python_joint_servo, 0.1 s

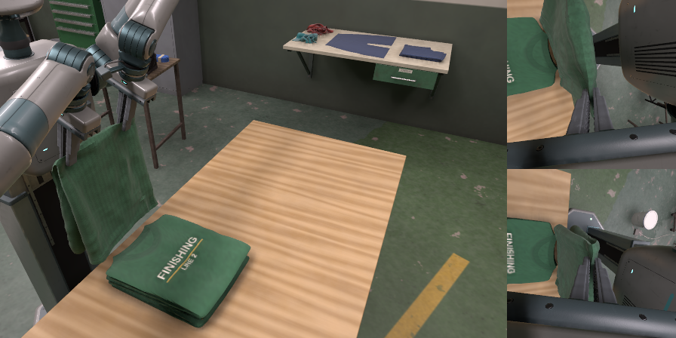R joints 99 29 -68 135 -45 94 23, 277 -107 390, -38 0 -93, -93 0 38, 8. L joints 143 22 -120 133 -27 62 163, 276 83 390, -38 0 -92, -92 0 38, 8. Torso joints 760. Base. Camera 990 -577 872, -36 74 -57, 90 44 1
right.servo_j([1.721, 0.514, -1.193, 2.356, -0.787, 1.646, 0.400])
right.gripper.move(0.008)
left.servo_j([2.502, 0.390, -2.089, 2.328, -0.467, 1.082, 2.852])
left.gripper.move(0.008)
torso.move(0.760)
base.move(0.000, 0.000, 0.000)

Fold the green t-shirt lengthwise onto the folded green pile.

right.servo_j([1.670, 0.519, -1.214, 2.383, -0.817, 1.619, 0.401])
right.gripper.move(0.005)
left.servo_j([2.461, 0.372, -2.111, 2.354, -0.486, 1.034, 2.857])
left.gripper.move(0.005)
